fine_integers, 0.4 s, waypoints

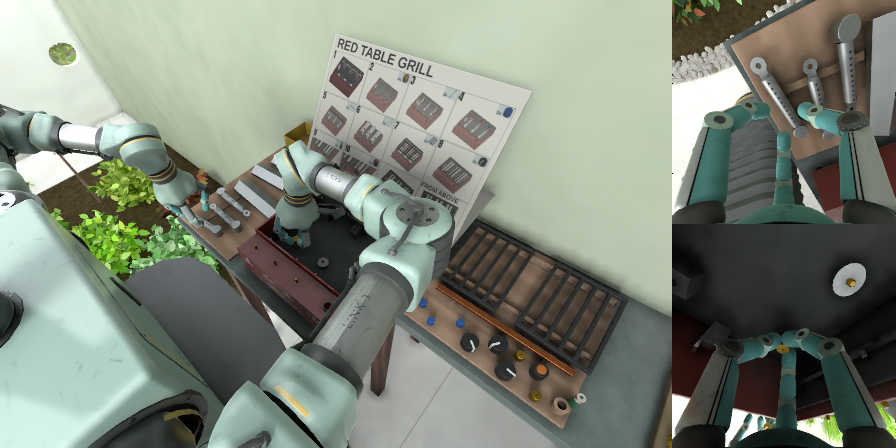R 421 146 39, -8 15 -98, -99 -16 6, 9, tips 0 -12 145, 10 0 145, -9 12 146. L 304 396 55, 12 1 -99, 99 12 12, 38, tips 0 27 147, 23 -13 146, -23 -13 146. Base. Camera 147 -286 676, 44 47 -77, 67 -74 -7
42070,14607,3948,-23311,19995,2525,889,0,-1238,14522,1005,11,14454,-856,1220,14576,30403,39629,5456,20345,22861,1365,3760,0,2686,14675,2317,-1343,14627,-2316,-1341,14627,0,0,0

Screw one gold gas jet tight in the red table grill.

42044,14524,3903,-23294,19987,2549,1254,0,-1482,14537,1239,149,14449,-1068,1369,14586,30353,39605,5426,20508,22695,1390,3765,0,2709,14624,2343,-1370,14638,-2343,-1368,14638,24,28,2
